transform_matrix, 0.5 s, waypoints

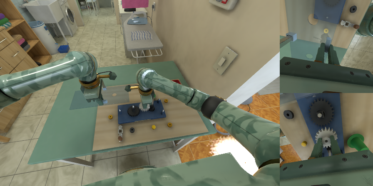R 445 -97 97, 0 0 -100, 100 -2 0, 23. L 439 120 193, -1 0 -100, -100 3 1, 11. Base. Head -10 51. Camera 130 -13 602, 62 -11 -78, -18 -98 0
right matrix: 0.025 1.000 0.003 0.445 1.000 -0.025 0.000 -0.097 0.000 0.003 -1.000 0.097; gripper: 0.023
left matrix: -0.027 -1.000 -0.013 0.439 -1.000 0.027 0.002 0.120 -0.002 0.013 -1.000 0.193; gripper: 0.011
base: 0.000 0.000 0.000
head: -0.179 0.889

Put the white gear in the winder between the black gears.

right matrix: 0.024 1.000 0.007 0.444 1.000 -0.024 0.001 -0.098 0.001 0.007 -1.000 0.088; gripper: 0.000
left matrix: -0.027 -1.000 -0.009 0.439 -1.000 0.027 0.003 0.120 -0.002 0.009 -1.000 0.194; gripper: 0.000
head: -0.180 0.889
